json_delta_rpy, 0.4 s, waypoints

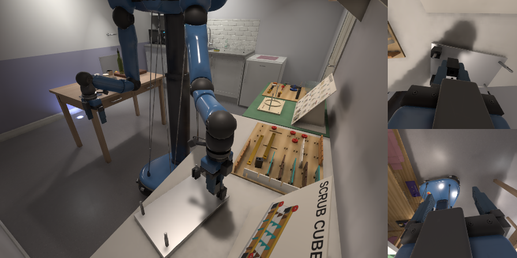R 395 -237 915, 0 0 -100, 0 -100 0, 94. L 580 519 945, 1 0 -100, 93 -36 1, 27. Base. Camera 968 619 1400, -77 -35 -53, -42 91 1

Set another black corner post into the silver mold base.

{"right": {"position": {"x": 0.5, "y": 0.2, "z": 0.0}}, "left": {"position": {"x": 0.7, "y": 0.4, "z": -0.6}, "grip": 0.00}, "base": {"forward": 64.1, "left": -24.8, "turn_left": -0.4}}
